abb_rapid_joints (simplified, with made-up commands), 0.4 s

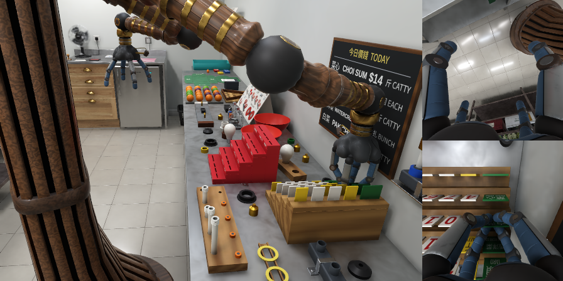R joints 61 61 -95 68 64 -75 81, 703 -525 109, 0 0 -100, 35 -94 0, 10, tips 0 -13 180, 15 0 179, 0 16 179, -16 0 179. L joints -23 63 109 139 -58 -98 -28, 299 503 278, 0 0 -100, 0 -100 0, 195, tips 0 110 179, 110 0 179, 0 -110 179, -110 0 179. Torso joints 619. Base. Camera -86 -1006 602, 46 79 -39, 87 -50 2
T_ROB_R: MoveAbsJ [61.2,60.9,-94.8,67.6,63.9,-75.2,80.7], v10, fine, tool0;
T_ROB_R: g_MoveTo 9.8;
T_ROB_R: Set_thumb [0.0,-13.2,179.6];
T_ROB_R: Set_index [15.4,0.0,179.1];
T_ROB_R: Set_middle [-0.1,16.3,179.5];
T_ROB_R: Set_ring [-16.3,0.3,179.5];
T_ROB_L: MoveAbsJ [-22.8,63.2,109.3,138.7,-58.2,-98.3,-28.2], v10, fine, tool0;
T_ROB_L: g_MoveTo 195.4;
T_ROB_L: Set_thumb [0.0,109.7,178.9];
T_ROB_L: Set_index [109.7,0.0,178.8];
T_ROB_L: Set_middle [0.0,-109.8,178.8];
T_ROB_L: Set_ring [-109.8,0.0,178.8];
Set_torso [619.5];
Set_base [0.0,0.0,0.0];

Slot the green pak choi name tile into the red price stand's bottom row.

T_ROB_R: MoveAbsJ [61.5,61.0,-94.7,68.2,63.9,-75.5,81.0], v10, fine, tool0;
T_ROB_R: g_MoveTo 0.0;
T_ROB_R: Set_thumb [0.0,-6.0,176.4];
T_ROB_R: Set_index [6.6,-0.2,175.2];
T_ROB_R: Set_middle [0.0,6.6,174.9];
T_ROB_R: Set_ring [-6.2,-0.5,175.0];
